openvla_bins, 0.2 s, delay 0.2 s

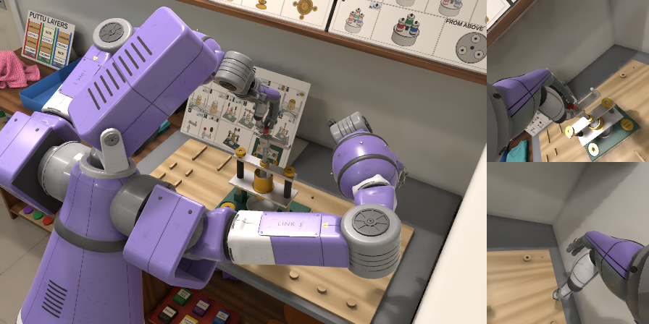R 315 59 1196, -1 76 65, 95 -19 24, 89, tips 15 -5 124, 24 98 125, 6 99 125, -10 40 66. L 56 -92 1268, -1 76 65, -64 49 -59, 12, tips 15 -31 124, 24 -58 125, 6 -58 125, -11 -43 55. Base. Camera 1100, 1 -76 -65

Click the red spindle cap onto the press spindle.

128 128 128 128 128 128 235 128 128 128 128 128 128 128 128 128 128 128 128 128 128 128 128 128 128 1 128 128 128 128 128 128 128 128 128 128 128 128 128 128 128
